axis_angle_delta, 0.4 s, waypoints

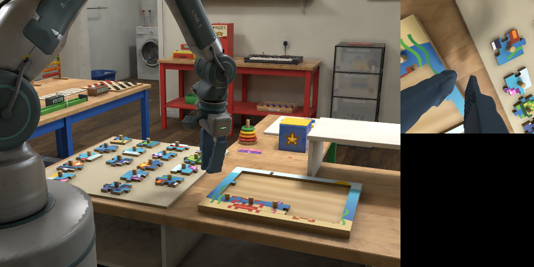R 534 -119 67, 8 12 -99, 57 81 14, 19. Base. Camera -434 -660 461, 83 49 -27, 50 -86 0

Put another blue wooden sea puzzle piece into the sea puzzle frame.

position: 3.1 11.0 0.0; rotation: 0.00 0.00 -1.00 24.6
base: 0.0 0.0 0.0
